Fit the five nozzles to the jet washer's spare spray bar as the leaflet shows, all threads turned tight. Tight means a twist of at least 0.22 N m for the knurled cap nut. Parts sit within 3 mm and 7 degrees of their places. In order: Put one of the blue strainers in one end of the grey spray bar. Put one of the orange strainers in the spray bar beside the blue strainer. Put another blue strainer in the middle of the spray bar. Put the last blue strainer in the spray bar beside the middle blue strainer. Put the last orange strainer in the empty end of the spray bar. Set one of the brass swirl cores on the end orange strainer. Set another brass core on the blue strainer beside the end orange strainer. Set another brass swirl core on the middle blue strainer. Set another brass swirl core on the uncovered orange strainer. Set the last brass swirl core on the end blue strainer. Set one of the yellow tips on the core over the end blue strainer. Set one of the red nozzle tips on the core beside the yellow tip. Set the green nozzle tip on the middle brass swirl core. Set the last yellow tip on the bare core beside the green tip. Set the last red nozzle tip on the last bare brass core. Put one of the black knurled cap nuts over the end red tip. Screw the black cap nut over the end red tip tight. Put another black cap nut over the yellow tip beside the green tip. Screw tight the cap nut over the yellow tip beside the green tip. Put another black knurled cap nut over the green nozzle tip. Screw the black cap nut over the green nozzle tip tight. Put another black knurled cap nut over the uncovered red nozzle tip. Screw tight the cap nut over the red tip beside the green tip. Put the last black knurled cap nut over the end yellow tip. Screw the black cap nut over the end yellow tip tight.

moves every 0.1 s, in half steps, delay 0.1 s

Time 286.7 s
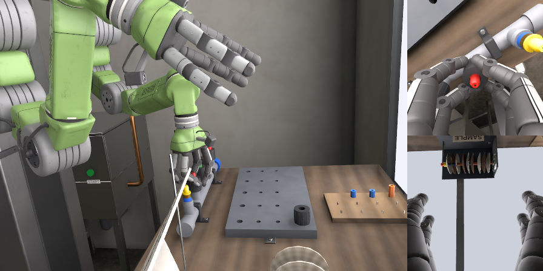C515 R511508357580557483521500598126t518426647i518574647m482574647r482426647e428535398 L486583452499600500426500432003t523502642i518483647m482504639r482516646e433530507

L502490499499504498500i500506498
hold
Lt498509503i500505498m500486505r500498499
Lt499503501i500502500m500495502r500499500
Lt500501500i500499500m500499500r500501500
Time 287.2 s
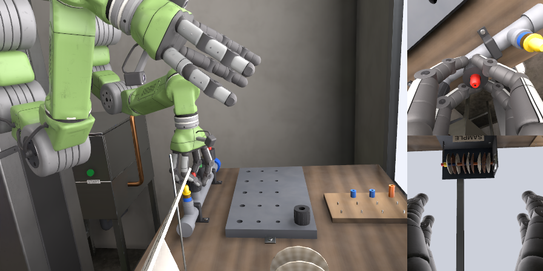C515 R511508357580557483521500598126t518426647i518574647m482574647r482426647e428535398 L486583452500600501426500433003t524502641i518483647m482504639r482516646e433530507

Lt499502500i500499500m500498500r500501500
Lt499503501i500498500m500496501r500502500
L503484497t499504501i500498500m500495501r500502500
L503476497t498511502i500495500m500487503r500505500
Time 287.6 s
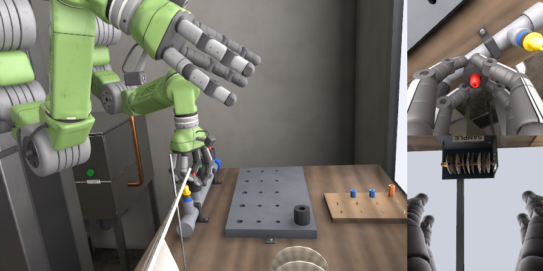C515 R511508357580557483521500598126t518426647i518574647m482574647r482426647e428535398 L486583452500600501425500433005t525502641i518481647m482505639r482519647e433530507

L503462497t496522504i500491499m500472506r500510500
L504452499499496498500t494525504i500494499m500466506r500508500
L506466500500472500500t496515503i500498500m500466505r500503500
L505484502500444500500t497504501m500486502r500499500
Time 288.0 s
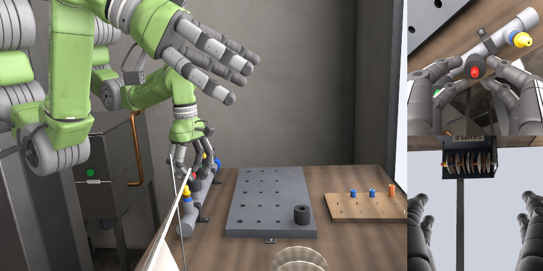C515 R511508357580557483521500598126t518426647i518574647m482574647r482426647e428535398 L486576452500600500427500431035t520526645i518474646m482478645r482527647e433528507

L507488502500416500500t499498501m500501501
L510486503500396500500m500507501
L513488506500388500500
L517490504500388500500
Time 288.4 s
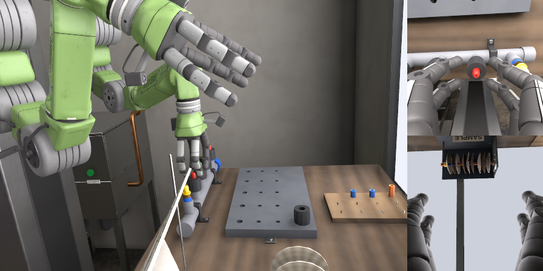C515 R511509357580557483521500598126t518426647i518574647m482574647r482426647e428535398 L489573452500600500494500400035t519525647i518475647m482474647r482525647e436530505

L520490503500388500500
L523490504500388500500e517502489
L523492504500388500500e514494492
L521494505500388500500e514492492
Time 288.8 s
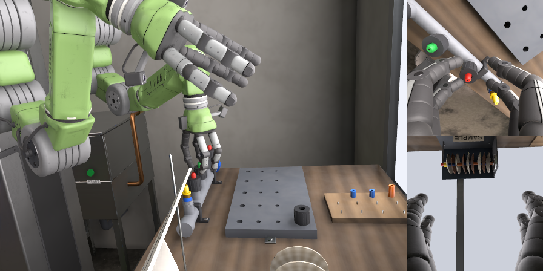C515 R511508357580557483521500598126t518426647i518574647m482574647r482426647e428535398 L494572452500600500569500428034t519525647i518475647m482475647r482525647e439530502

L519494505500386500500e514494492
L521492505500386500500e514496492
L521492505500388500500e514494492
L523494504500388500500e515494494
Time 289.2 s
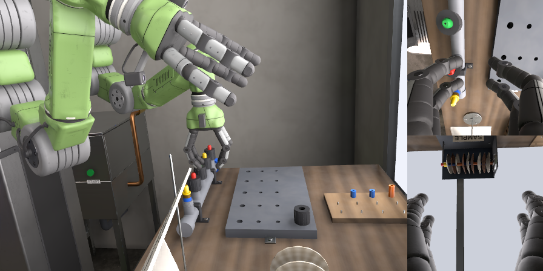C515 R511509357580557483521500598126t518426647i518574647m482574647r482426647e428535398 L498571453499600500600501493034t519525647i518475647m482475647r482525647e442530501

Re498500501 L521494505500386500500e516500492
L519494503500386500500e514500492
L517494504500388500500e511498496
Re500500500 L512496504500392500500e511500496
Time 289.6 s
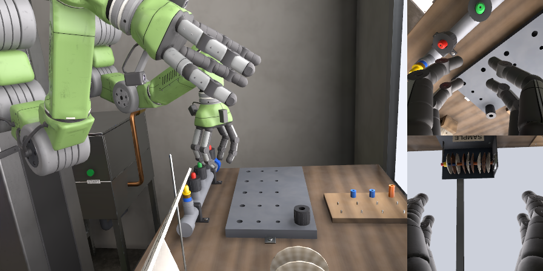C515 R511508357580557483521500598126t518426647i518574647m482574647r482426647e428535398 L503570453499600500572501569034t519525647i518475647m482475647r482525647e445529500

L508496503499410498500e506498498
L503496503499434498500
L501498502500464500500
L499498503
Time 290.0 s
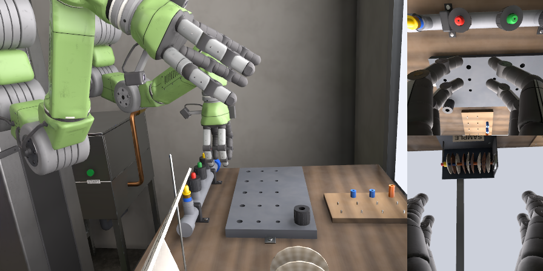C515 R511508357580557483521500598126t518426647i518574647m482574647r482426647e428535398 L504569453500600500521500598034t519525647i518475647m482475647r482525647e446529499

L499498503
hold
B500499500
B500492500
B500479500
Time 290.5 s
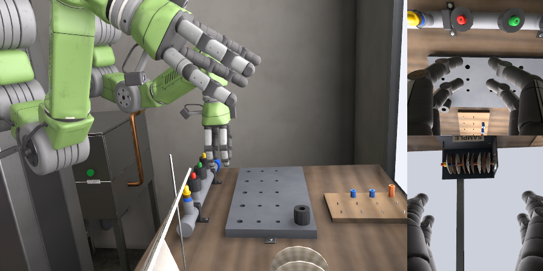C515 R511508357580557483521500598126t518426647i518574647m482574647r482426647e427535397 L504569453500600500520500598034t519525647i518475647m482475647r482525647e446529498

B500465500
B501455500
B501451500
B501453500
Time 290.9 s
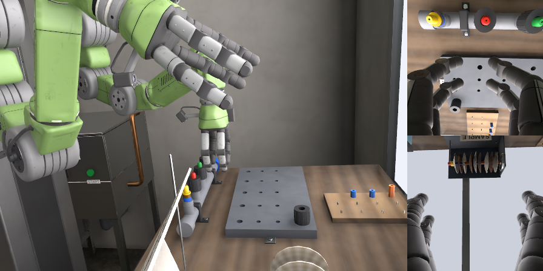C515 R508508342580557483521500598126t518426647i518574647m482574647r482426647e424535380 L501569438500600499520501598034t519525647i518475647m482475647r482525647e443529481

B500462500
B500475500
B500490500
hold
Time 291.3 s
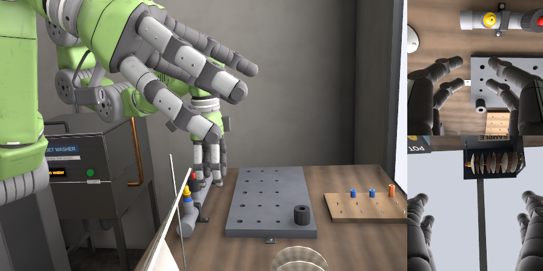C515 R505509326580557483521499598126t518426647i518574647m482574647r482426647e422535369 L498569423500600500520500598034t519525647i518475647m482475647r482525647e441529470

hold
hold
hold
hold
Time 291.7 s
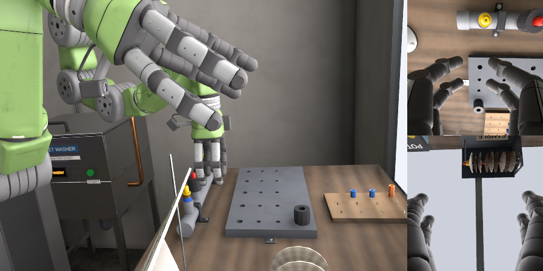C515 R506508330580557483521501598126t518426647i518574647m482574647r482426647e422535369 L499569425500600499520501598034t519525647i518475647m482475647r482525647e441529470

hold
hold
hold
hold
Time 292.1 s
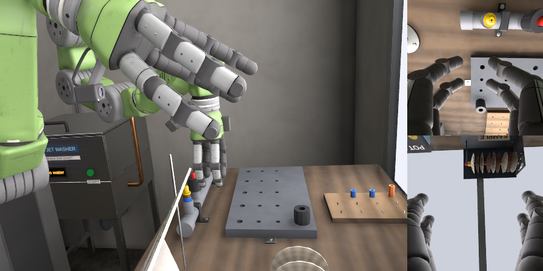C515 R505509327580557483521500598126t518426647i518574647m482574647r482426647e422535369 L498569424500600500520500598034t519525647i518475647m482475647r482525647e441529470

hold
Re493492505 L514500499t500503500i500497500m500497500r500503500
L533502498
L552506497
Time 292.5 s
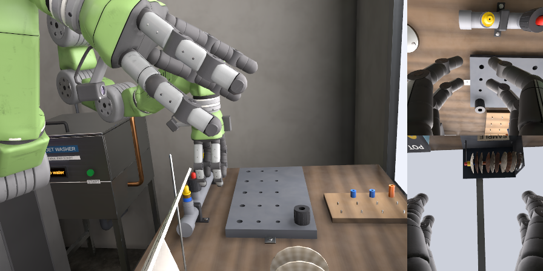C515 R505508328580557483521500598126t518426647i518574647m482574647r482426647e421534370 L501569424500600500520500598037t519527647i518474647m482473647r482527647e443528469

L568510497
L588512495
L601518495
L605522493
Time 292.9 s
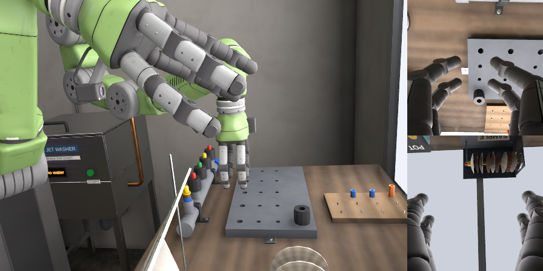C515 R505508328580557483521500598126t518426647i518574647m482574647r482426647e421534370 L517572422499600500520500598040t519528647i518472647m482472647r482528647e457525463

L605526493
L597530494499498496500e574458480
L582532496
L561534498
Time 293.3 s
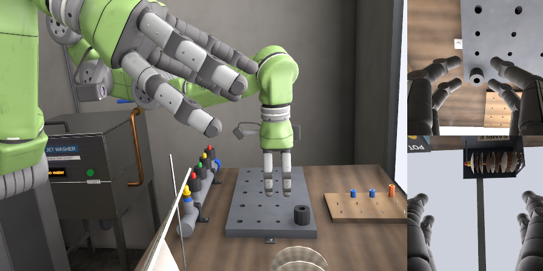C515 R506509328580557483521500598126t518426647i518574647m482574647r482426647e421534370 L538578421499600500520500598040t519528647i518472647m482472647r482528647e473517458

L542534498
L522528500
L507520502
hold
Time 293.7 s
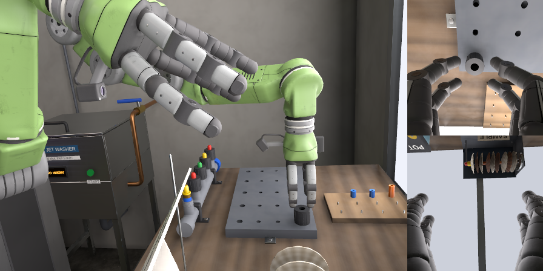C515 R506509328580557483521500598126t518426647i518574647m482574647r482426647e421534370 L546585420499600500519500598040t519528647i518472647m482472647r482528647e479514456

L499500503
hold
hold
L499512503t500494500i500506500m500506500r500494500
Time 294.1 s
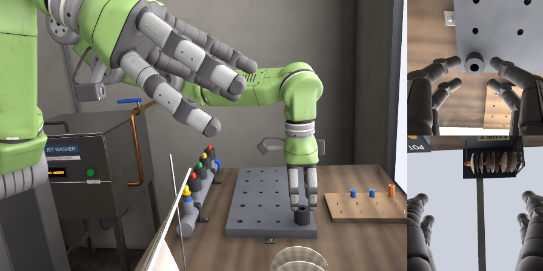C515 R505508328580557483521500598126t518426647i518574647m482574647r482426647e421534370 L547586420500600500519500598040t519528647i518472647m482472647r482528647e479514456

L496524501t500488500i500512500m500512500r500489500
L496528501t500487500i500513500m500513500r500488500
L496524501t500494500i500505500m500506500r500494500
L497514503t500493498i500510497m500510497r500490497
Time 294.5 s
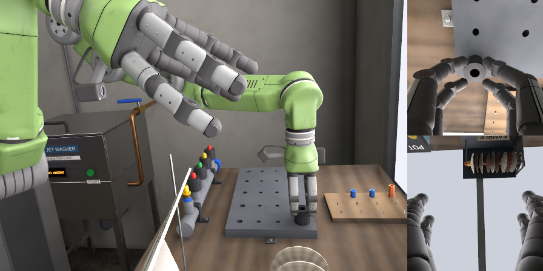C515 R506509328580557483521500598126t518426647i518574647m482574647r482426647e421534370 L547591420500600500519500598016t519516647i518484647m482483647r482517647e479514456

L497508503t500497500i500503500m500503500r500498500
Lt500497499i500504499m500504499r500497499
L497502503t500491496i500514494m500514494r500487495
Lt500485492i500523488m500523488r500477489
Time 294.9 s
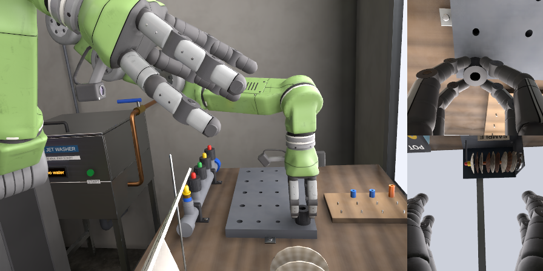C515 R505508328580557483521500598126t518426647i518574647m482574647r482426647e421534370 L547593420500600500520500598010t519513646i518487646m482487646r482514646e480514456

Lt500486493i500521490m500520490r500479490
Lt499488494i500518491m500519491r500481491
Lt499487495i500520491m500520491r500480491
Lt499487494i500521490m500521490r500479490
hold
Li500520490m500520490
Lt499488494i500519491m500519491r500480491
Lr500481491
L496498501t499489495r500481492
L496494501i500518492m500518492
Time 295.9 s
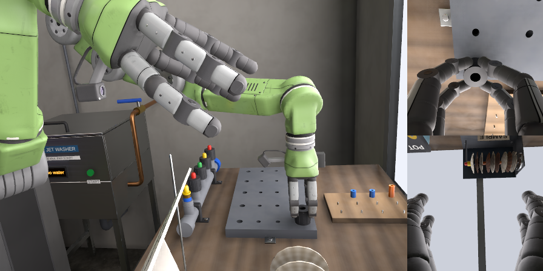C515 R505508328580557483521500598126t518426647i518574647m482574647r482426647e421534370 L547593420500600500519500598006t519511645i518489645m482488645r482513645e480515456

L497488503
L499476503
L497466503500498500500t499493497i500512495m500512495r500488495
L489452504500484500500
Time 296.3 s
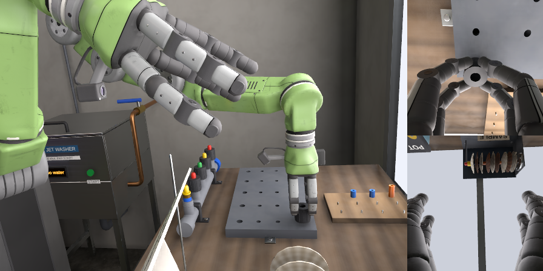C515 R506509328580557483521500598126t518426647i518574647m482574647r482426647e421534370 L547590420500600500519500598006t519511645i518489645m482488645r482513645e479515456

L477442507500466500500t499493497i500511495
L453436512500450500500i500512495r500487495
L429436517501440502500t499490496i500515494m500515494r500485494
L405446520501436502500t499489495i500517492m500517492r500482492
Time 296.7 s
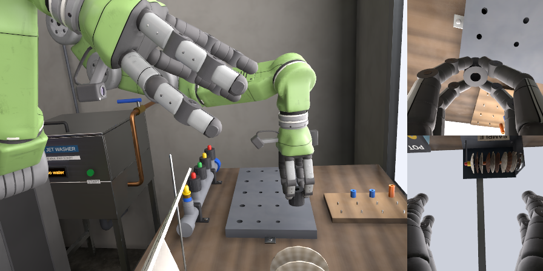C515 R506509328580557483521500598126t518426647i518574647m482574647r482426647e421534370 L540578421501600500492501600007t519512645i518488645m482488645r482513645e470521460

L390456521501434502500t499488495i500518492m500518492
L383466524501432502500i500517492
Re504500499 L383474524501432502500e416520533
L381484525501434504500t499489495m500517492
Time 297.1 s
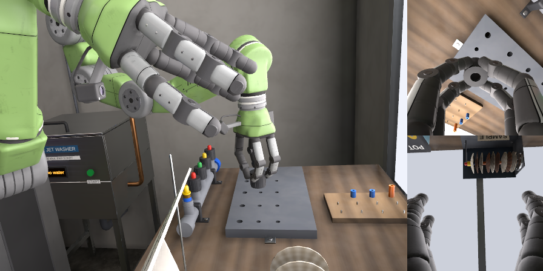C515 R505508328580557483521500598126t518426647i518574647m482574647r482426647e421534370 L517569426502600499446501584006t519511645i518489645m482488645r482513645e451528467

L381488525501434504500
L391494523501434504500t499490496i500516493m500516493r500484493
L403496521501434502500
L422502515501434502500i500515493
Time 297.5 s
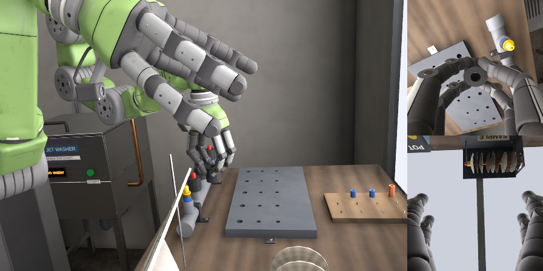C515 R505508328580557483521500598126t518426647i518574647m482574647r482426647e421534370 L494566430501600500413501550007t519511646i518489645m482488645r482513645e434532475

L440504513501434504500m500515493
L461506509501446504500
L477506507501462502500
L491502504500480500500
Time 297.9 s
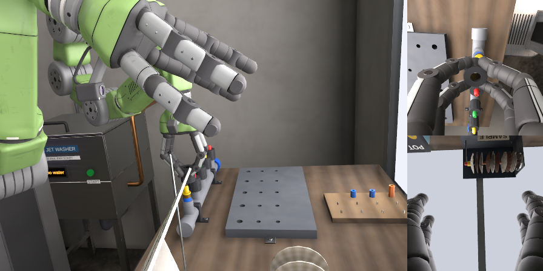C515 R505508328580557483521500598126t518426647i518574647m482574647r482426647e421534370 L483567433500600500400500510007t519511646i518489645m482488645r482513645e428532479

L496500501t499494497i500509496m500509496r500490496
hold
Lm500510496
Lt500493497i500511496m500512496r500489496
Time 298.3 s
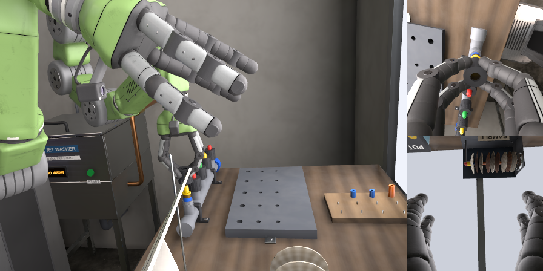C515 R506508328580557483521500598126t518426647i518574647m482574647r482426647e421534370 L482567432500600500400500504008t519512646i518488645m482487645r482513645e428533479

L499504503t500492497i500512495m500513495r500488495
L498510501
L498516501m500512495e499508503
L498522501e497508503
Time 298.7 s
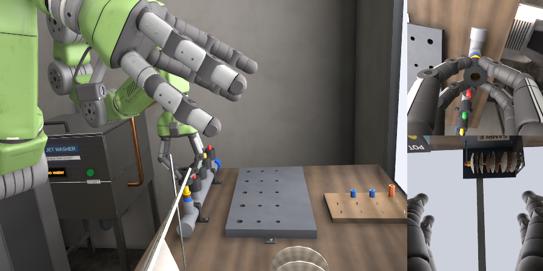C515 R505508328580557483521500598126t518426647i518574647m482574647r482426647e421534370 L482569432500600500400500504007t519512645i518488646m482488645r482513645e428534479

L497530503e495512504
L497532503
L499530503t499494497i500511495m500511495r500489496
L499526503
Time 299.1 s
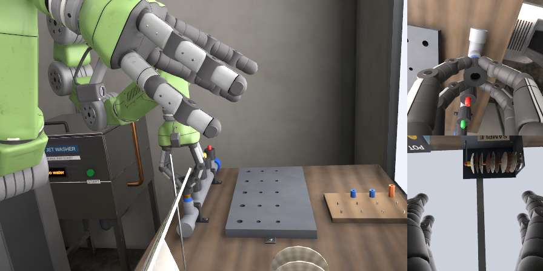C515 R505509328580557483521500598126t518426647i518574647m482574647r482426647e421534370 L482575433500600501400500504007t519512645i518488646m482488645r482513645e427537480

L498520501
L498512501
L499506503t499492497i500512495m500512495r500487495
L499504503498508501500t499491496i500514494m500514494r500486494
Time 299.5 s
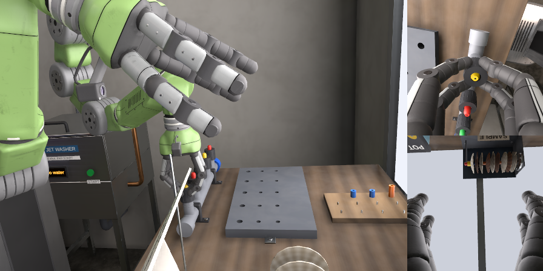C515 R506509328580557483521500598126t518426647i518574647m482574647r482426647e421534370 L482579432500600500400500504008t519512645i518488645m482488645r482513646e426539480

L497502503500546500500t499489496i500517493m500517493r500483493
L497502503500588500500t499488494i500519491m500519491r500481491
L499502503500610500500i500520491m500520491r500480491
L499502503500614500500t499489495i500518491m500519491r500481491
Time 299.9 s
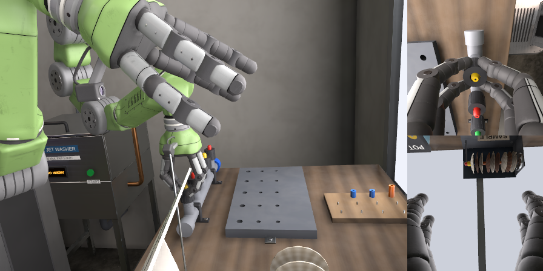C515 R505508328580557483521500598126t518426647i518574647m482574647r482426647e421534370 L482579432500600500411500545006t519510645i518489645m482488645r482513645e426537481

L497502503500614500500i500518492m500518492r500482492
L497502503500616500500
L499502503500616500500
Re502500499 L499502503500614500500e497476503
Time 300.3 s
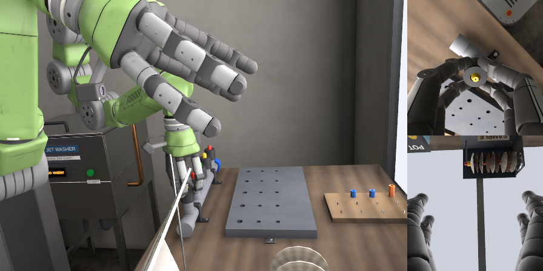C515 R505509328580557483521500598126t518426647i518574647m482574647r482426647e421534370 L482579432500600500474500597006t519511645i518489645m482488645r482513645e425534482

L497502503500614500500
L497502503500614500500
L497502503500614500500t499490496i500517493m500517493r500483493
L499502503500614500500
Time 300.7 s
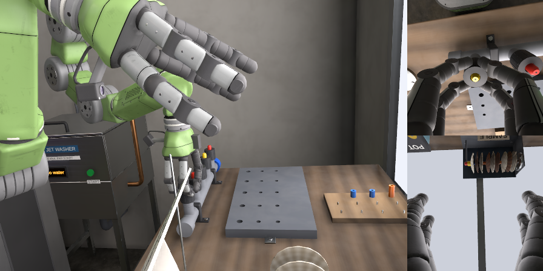C515 R505508328580557483521500598126t518426647i518574647m482574647r482426647e421534370 L482579432500600500554500584006t519510645i518489645m482488645r482513645e424529482

L497502503500614500500e500496500
L497502503500614500500t499491496i500516493m500516493r500484493
Re500500500 L499502503500612500500i500515493m500515493e502506499
L499502503500612500500t499492496i500514493r500485493
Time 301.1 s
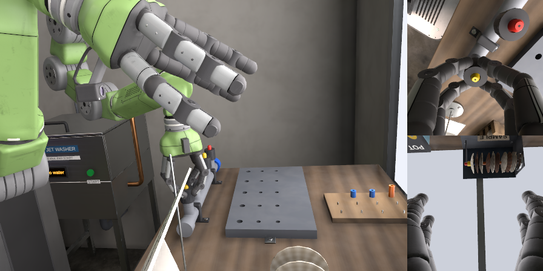C515 R505508328580557483521500598126t518426647i518574647m482574647r482426647e421534369 L482579433500600500599500516006t519511645i518489645m482488645r482513646e424528482

Re498500501 L497502503500614500500i500514494m500514494r500485494e500504500
L497502503499614498500
L499502503499614498500t499491496i500515493m500515493r500484493
L499502503502614499500t499490496i500516493m500516493r500483493
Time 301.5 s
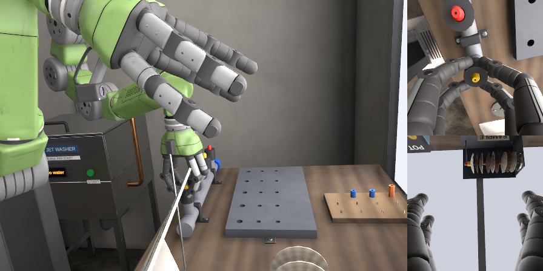C515 R505509328580557483521500598126t518426647i518574647m482574647r482426647e421534370 L482579433500600499578500438006t519511645i518489645m482488645r482514646e424528483

L498502501502614499500
L498502501500614500500
L499502503500614500500
L497502503500614500500
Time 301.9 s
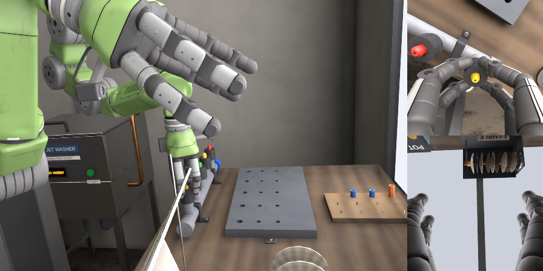C515 R505508328580557483521500598126t518426647i518574647m482574647r482426647e421534370 L482580433500600500517500401006t519511645i518489645m482489645r482513645e424525483

L496502501500614500500
L498502501500606500500
L496502501500568500500t499491496i500515493m500514494r500484493
hold
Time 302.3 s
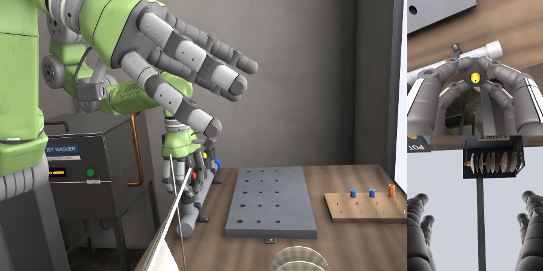C515 R506509328580557483521500598126t518426647i518574647m482574647r482426647e421534370 L482580432500600500440500420006t519511645i518489645m482489645r482514645e424523483

hold
L497502503
Lt499494498i500511496m500511496r500489496
Lt500498499i500504499m500504499r500496499e502508499
Lt500501500i500499500m500499500r500501500
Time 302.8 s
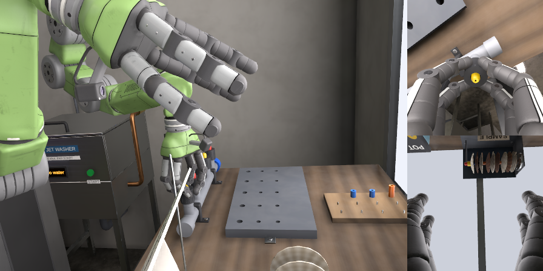C515 R505508328580557483521500598126t518426647i518574647m482574647r482426647e421535369 L482580432500600500431500428007t520511646i518488646m482488645r482514646e424524483

Lt500501500m500499500r500501500
Lt500501500i500499500m500498500r500501500
L496502501500488500500t500502500i500498500m500498500r500502500
L496502501500470500500t499507500i500494500m500494500r500506500
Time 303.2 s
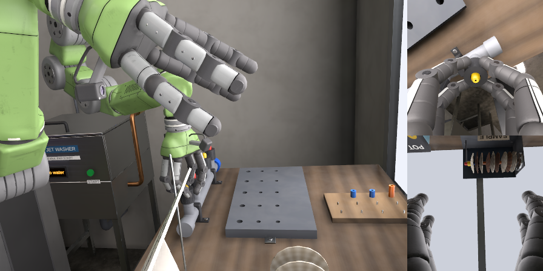C515 R505508328580557483521500598126t518426647i518574647m482574647r482426647e422535369 L482580432500600500433500426011t520513646i518486646m482486645r482516646e424524483

L496502501500434500500t499509500i500492500m500492500r500507500
L499500503500400500500t499507501i500491501m500492501r500504501
L501498502500384500500t499503501i500496501m500496501
L501498502500382500500
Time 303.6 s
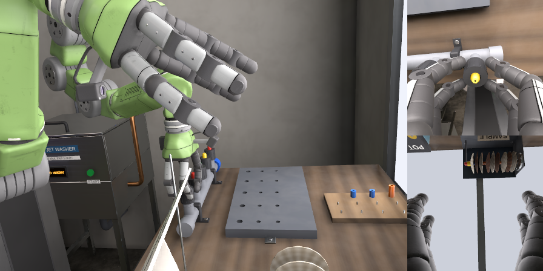C515 R505508328580557483521500598126t518426647i518574647m482574647r482426647e422535369 L482580433500600500490500400029t519522646i518477646m482478646r482522647e424528482

L498498501500382500500
L498498501500382500500
L498498501500382500500
L499500503500382500500
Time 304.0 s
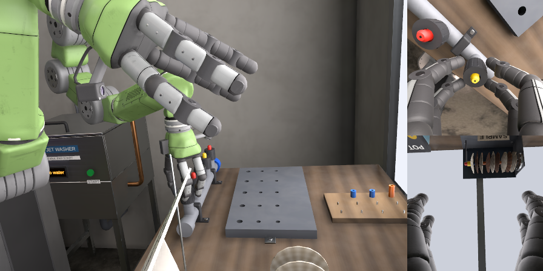C515 R505508328580557483521500598126t518426647i518574647m482574647r482426647e422535369 L482580432500600500569500428028t518522647i518478647m482478646r482522647e425532482

L499500503500382500500
L496500501500382500500
L498498501500382500500
L498498501500382500500
